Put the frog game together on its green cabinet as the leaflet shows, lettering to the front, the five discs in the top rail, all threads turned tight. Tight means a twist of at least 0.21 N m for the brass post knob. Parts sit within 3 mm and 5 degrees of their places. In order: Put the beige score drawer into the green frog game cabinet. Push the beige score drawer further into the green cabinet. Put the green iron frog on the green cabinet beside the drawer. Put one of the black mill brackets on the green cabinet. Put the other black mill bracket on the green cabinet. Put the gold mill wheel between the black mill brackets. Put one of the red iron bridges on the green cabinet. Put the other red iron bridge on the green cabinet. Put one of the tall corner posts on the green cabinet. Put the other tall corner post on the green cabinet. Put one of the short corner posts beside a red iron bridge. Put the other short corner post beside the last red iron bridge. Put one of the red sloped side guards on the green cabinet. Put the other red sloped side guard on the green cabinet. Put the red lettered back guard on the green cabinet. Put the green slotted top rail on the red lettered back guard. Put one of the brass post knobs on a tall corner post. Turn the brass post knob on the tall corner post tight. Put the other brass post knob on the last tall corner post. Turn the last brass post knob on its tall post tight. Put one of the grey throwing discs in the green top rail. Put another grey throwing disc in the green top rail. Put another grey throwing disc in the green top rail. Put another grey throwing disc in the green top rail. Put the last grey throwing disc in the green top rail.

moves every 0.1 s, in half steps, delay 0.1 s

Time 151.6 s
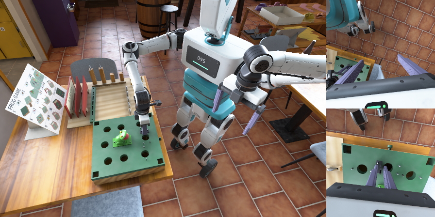C547 R478709403499600499524500403020e459623474 L567630361500600500566500425128e641574364

hold
hold
R500486500
R499472502
R499458506e494472510
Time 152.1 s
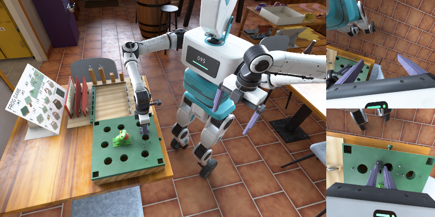C547 R478706403499600499524500403020e458621474 L567630361500600500566500425128e641574364

R498452520e492464518
R494456550e481472545
R489468579e473478575
R484478595
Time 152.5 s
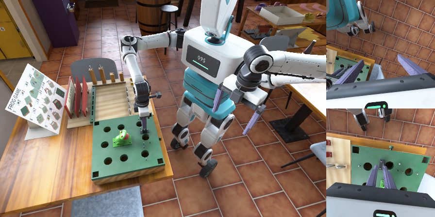C547 R477697411499600499524499403020e454614485 L567630361500600500566500425128e641573364

R485488602501500498503
R485496602
R484504604503500499500
R486506605
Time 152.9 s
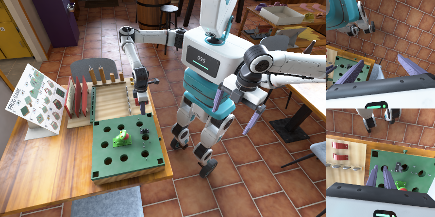C547 R474695433499600499524499403020e451614508 L567630361500600500566500425128e641574364

R486508605
R484510604
R484510604
R487512603503498499500
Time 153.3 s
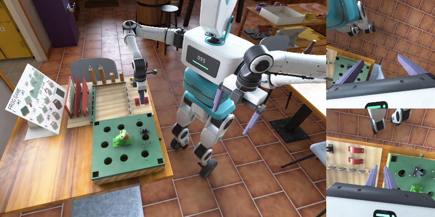C547 R470696457499600499524499403023e455616533 L567630361500600500566500425128e641574364

R487514603
R485514602
R483514601502500501503
R485516602
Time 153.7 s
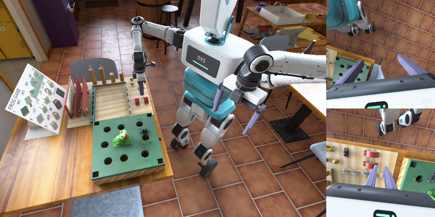C547 R467699480500600499525499403023e468620557 L567630361500600500566500425128e641574364

R485518602
R483522601e593514575
R484524599e594514566
R484528595e588512551
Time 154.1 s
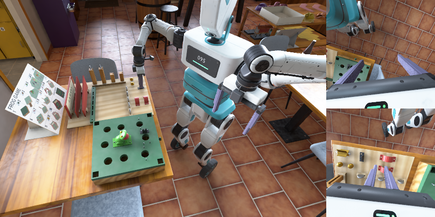C547 R464704503500600499525499403026e489623575 L567630361500600500566500425128e641574364

R485534590503502499500
R489538567
R494542543
R497534521
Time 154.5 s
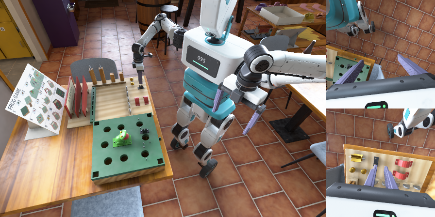C547 R462712520500600500524500403026e501622580 L567630361500600500566500425128e641574364

R499524506
R500512500
hold
hold
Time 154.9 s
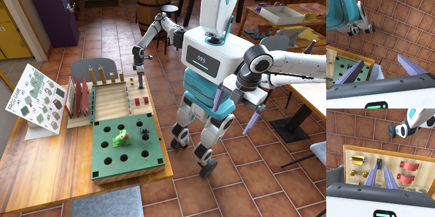C547 R461716522500600500524500403026e500622580 L567630361500600500566500425128e641573364

hold
R498500499
hold
R500500500
hold
R500502500
R500512500
